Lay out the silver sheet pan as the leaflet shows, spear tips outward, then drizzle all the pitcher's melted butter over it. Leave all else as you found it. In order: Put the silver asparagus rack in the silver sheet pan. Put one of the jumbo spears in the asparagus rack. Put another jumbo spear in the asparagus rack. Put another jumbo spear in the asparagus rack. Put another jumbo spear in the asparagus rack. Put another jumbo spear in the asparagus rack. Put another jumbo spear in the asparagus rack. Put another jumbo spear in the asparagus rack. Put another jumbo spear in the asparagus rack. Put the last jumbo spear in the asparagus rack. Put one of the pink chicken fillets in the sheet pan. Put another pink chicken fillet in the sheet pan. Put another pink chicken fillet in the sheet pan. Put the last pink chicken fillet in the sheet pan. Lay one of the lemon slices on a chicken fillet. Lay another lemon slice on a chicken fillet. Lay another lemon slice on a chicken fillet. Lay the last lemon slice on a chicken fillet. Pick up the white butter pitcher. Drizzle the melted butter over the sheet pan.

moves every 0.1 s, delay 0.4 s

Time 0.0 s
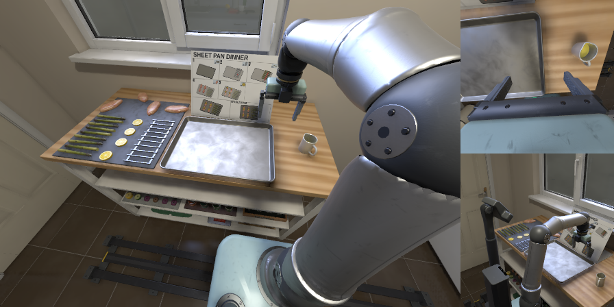C551 R540583360500600500599500485110e541517269 E509551

hold
B500502500
B500508500
B500517500
B500526500
B500533500
B500540500
B499547500
B499553501
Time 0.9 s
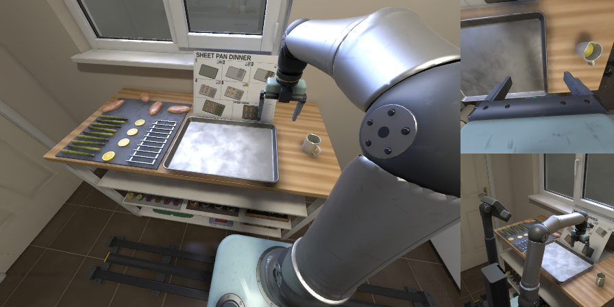C551 R540583360500600500599500485110e542517269 E509551

B500558501
B500563500
B500566500
B500568500
B499569500
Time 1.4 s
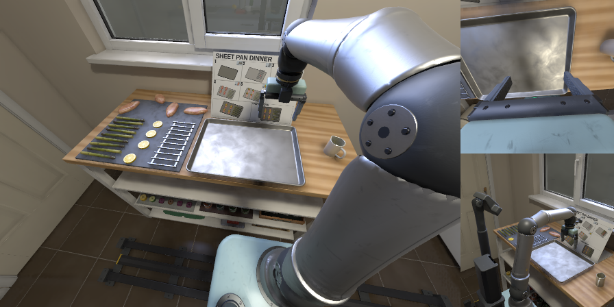C551 R540583360500600500599500485110e544517269 E509551

B499569500
B500568501
B500567501
B500565500
B500560500
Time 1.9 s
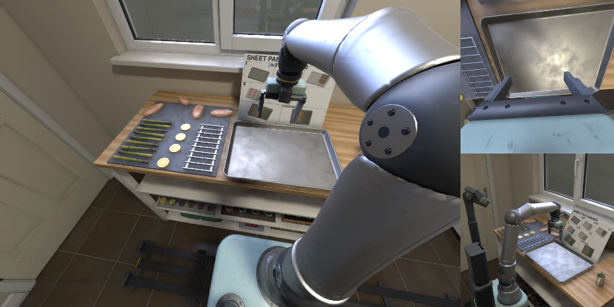C551 R540583360500600500599500485110e545517269 E509551

B500555500
B500551500
B499545500
B499537501
B500530501
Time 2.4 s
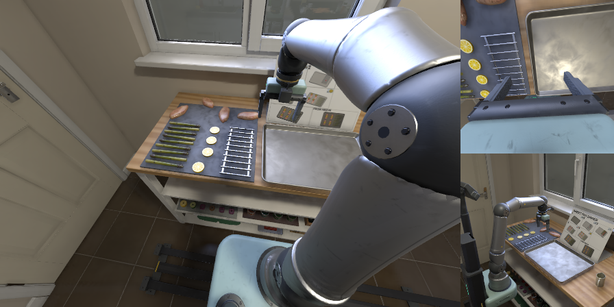C551 R540583360500600500599500485110e544517269 E509551

B501522500
B500514500
B499506500
hold
hold
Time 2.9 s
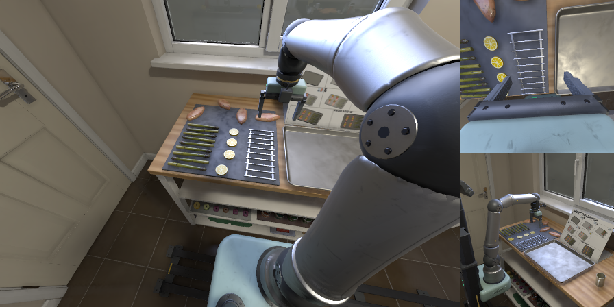C551 R540583360500600500599500485110e542517269 E509551

hold
hold
E499500
E484500
E460500
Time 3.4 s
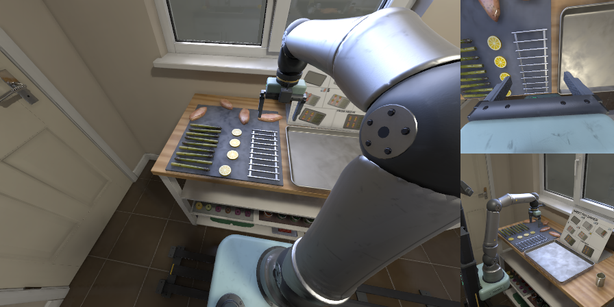C551 R540583360500600500599500485110e541517269 E509551

E438500
E435500
E452500
hold
hold
hold
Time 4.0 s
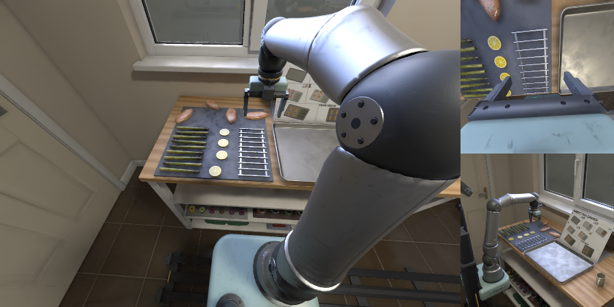C551 R522583364500600500600500498110e535517274 E501551

hold
hold
hold
R499504499500492500460
R499507497500484500460
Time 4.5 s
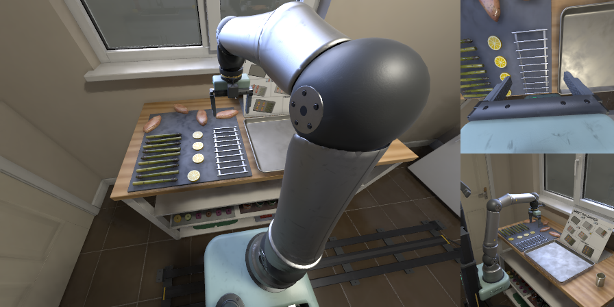C551 R499583366500600500599500515110e527517280 E492551

R499508496500481500460
R498508497500481500474
R498509497500481500500
R498509497500481500500
R498508497500482500500
R498508497500482500500
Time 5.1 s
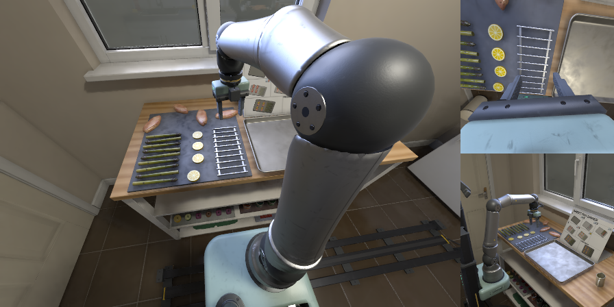C551 R499586365500600500593500537052e527517279 E492551

R499508497500481500500
R499508497500481500500
R498508497500482500500
R498508497500482500500
R499509497500481500500
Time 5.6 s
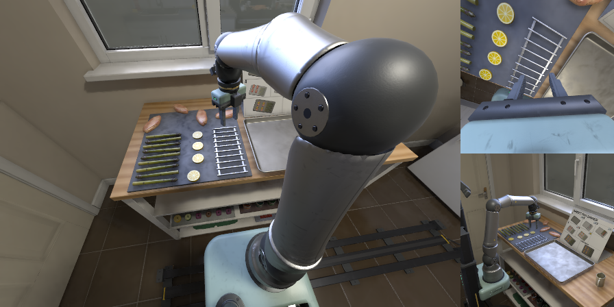C551 R498591363500600500574500568048e527517279 E492551

R499508497500481500500
R498508496500481500500
R498508497500481500500
R498508497500482500500
R498508497500482500500
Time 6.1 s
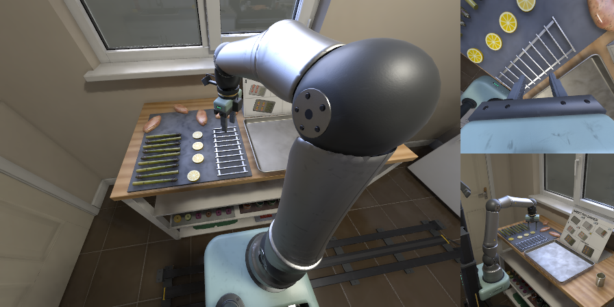C551 R497596361500600500545500589048e527517278 E492551

R498509497500482500500
R499509497500481500500
R499508496500481500500
R499507497500483500500
R499504499500490500500
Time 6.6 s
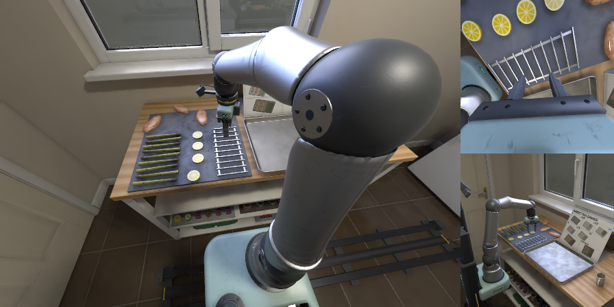C551 R496600360500600500511500599048e527517278 E492551

hold
R500500499
R500500499500500500500
R500503500
R502519498500501500500
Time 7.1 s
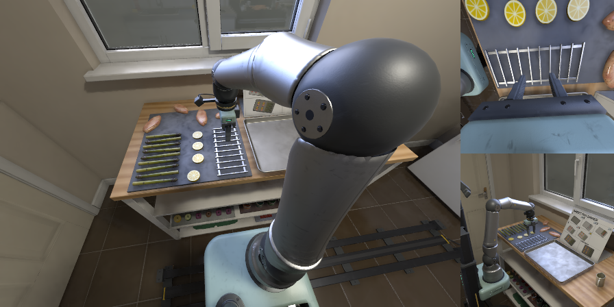C551 R495604358500600500483500599048e527517278 E492551

R504536496500502500500
R503539497
R501533499
R500523500
R500514500
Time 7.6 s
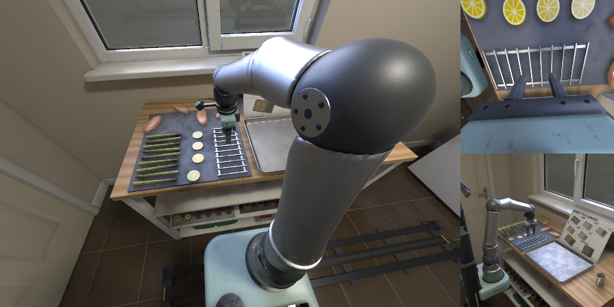C551 R496609357500600500484500599048e527517279 E492551

R500507499
hold
hold
R500500500500500500493
hold
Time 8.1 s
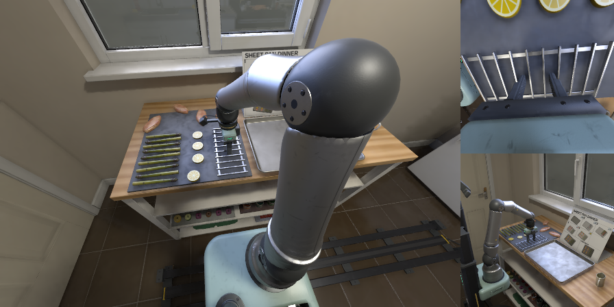C551 R496623357500600500485500599048e526519284 E492551

R500500500500500500493
hold
R500500500500500500493
hold
hold
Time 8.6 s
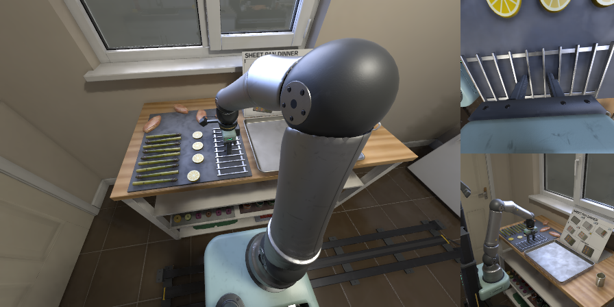C551 R496624357500600500485500599034e526519285 E492551

hold
R501482501500500500493
R505464502
R520460504
R535466507
R546477509
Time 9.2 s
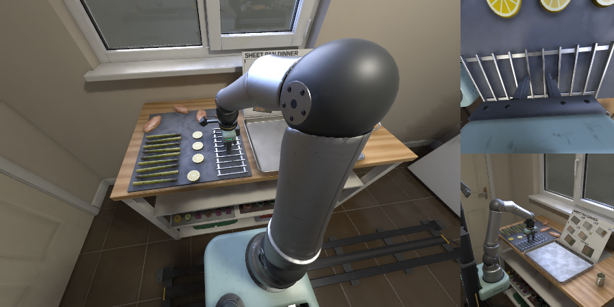C551 R496623357500600500485500599033e526519284 E492551

R551488509
R553496510
R553498510
R553499510
R553499510
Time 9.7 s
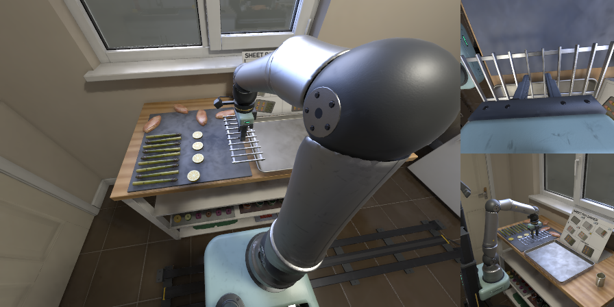C551 R513606360500600500484500599033e529517277 E492551

R553499510
R553499510
R553499510
R553499510
R553499510
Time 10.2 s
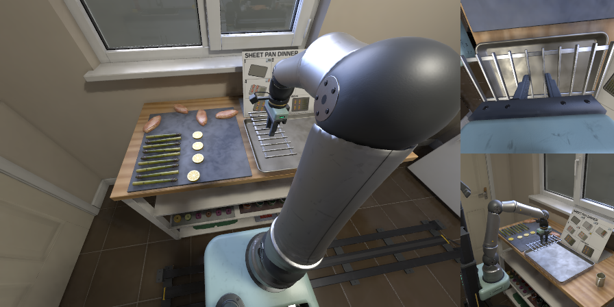C551 R542606366500600500484500599033e533517280 E492551

R553499510
R553502510
R553505510
R552509509
R549514509
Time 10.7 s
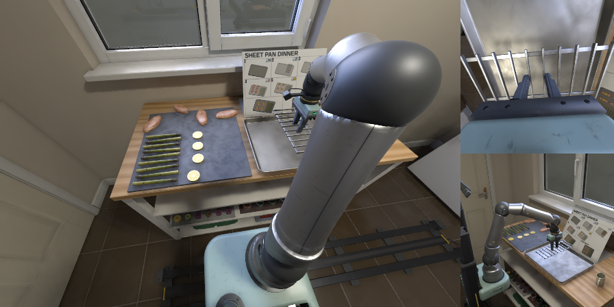C551 R572606371500600500484500599033e540520289 E492551

R540517508
R530516506
R516509503
R505502501
hold
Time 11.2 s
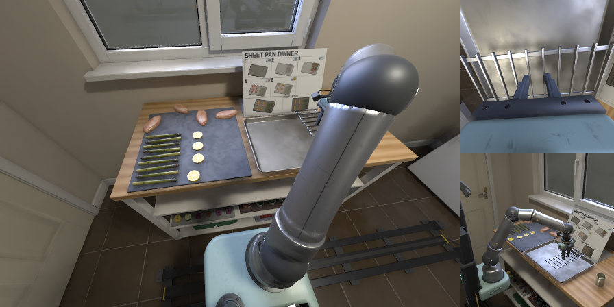C551 R600612377500600500485500599033e552527302 E492551

hold
R500507499
R500516499
R500518499
R500514499
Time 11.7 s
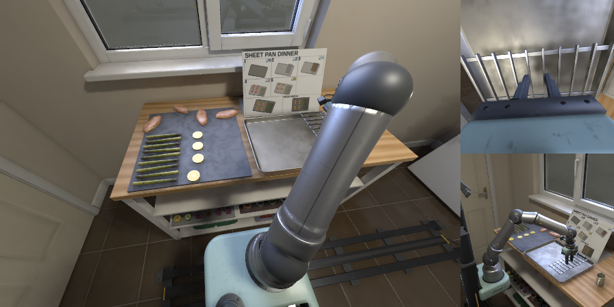C551 R606615378500600500485500599033e556531307 E492551

R499509499
R500505501
R500502500
R500501500500500500512
hold
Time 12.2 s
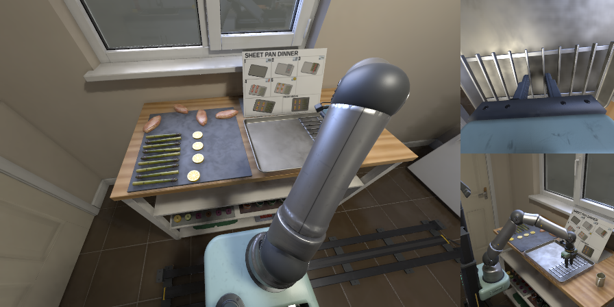C551 R606623377500600500485500599033e557532308 E492551

hold
hold
hold
hold
R499482499
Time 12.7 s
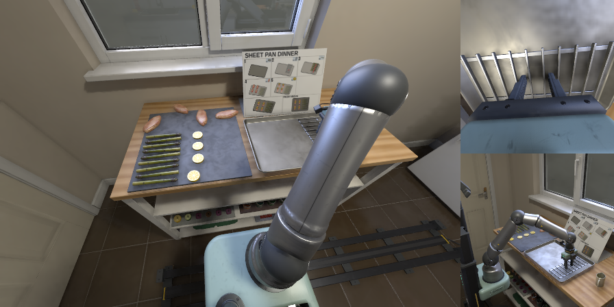C551 R606624378500600500485500599045e558533309 E492551

R495464498
R483458494
R470463490500501500493
R459474486
R453486483500500501493
R449494482
R449498482500501500493
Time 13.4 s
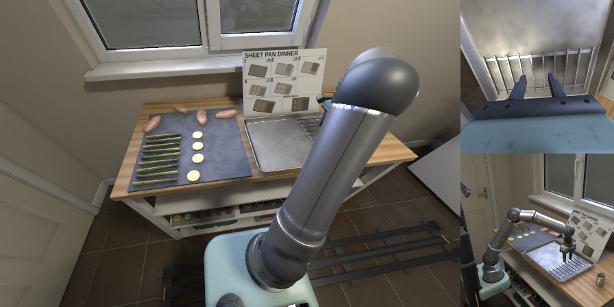C551 R601610376500600500485500599045e554529304 E492551

R448500482
R448500482
R449500482
R449500482
R448500482
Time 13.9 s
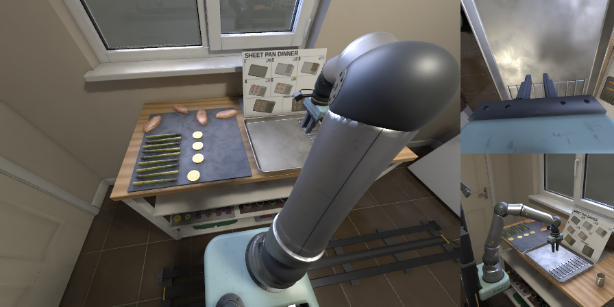C551 R574605366500600501486499599024e542520287 E492551

R448500482499501501497
R448500482
R449500482
R448500482
R449500482
